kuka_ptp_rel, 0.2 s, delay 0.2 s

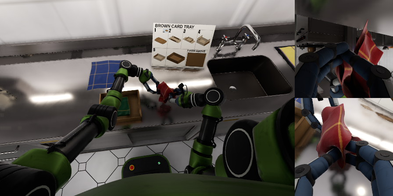R joints 23 -14 136 59 -110 48, 448 -206 182, 71 23 -67, 42 -89 14, 1, tips 0 -11 145, 12 7 146, -12 6 146. L joints -18 36 47 73 -83 153, 518 -132 113, -73 -51 -46, 54 -84 8, 0, tips 0 4 146, 12 -2 147, -12 -7 147. Torso joints 725. Base. Camera 99 -11 813, 48 -7 -88, -15 -99 0

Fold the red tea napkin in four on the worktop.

R: GRIP(0.0)
L: PTP_REL {A1 0.18, A2 0.63, A3 -1.90, A4 0.13, A5 0.20, A6 -1.28}
